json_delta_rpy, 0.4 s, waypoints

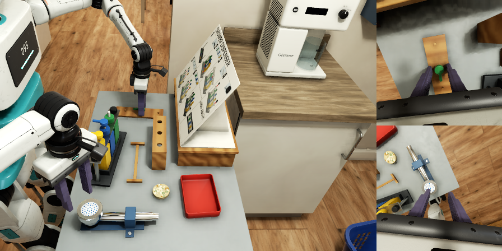R 315 -321 1013, 0 0 -100, -59 -81 0, 50. L 449 235 846, 0 0 -100, -7 -100 0, 41. Base. Camera 481 -769 1638, 13 75 -65, 99 -8 10

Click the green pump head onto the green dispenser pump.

{"right": {"position": {"x": -0.1, "y": 0.1, "z": -0.1}, "rotation": {"roll": 0.0, "pitch": 0.1, "yaw": 0.0}}, "left": {"position": {"x": -0.4, "y": -0.4, "z": 4.8}, "rotation": {"roll": 0.0, "pitch": -0.1, "yaw": 0.0}, "grip": 0.11}, "base": {"forward": -0.1, "left": 0.0, "turn_left": 0.0}}
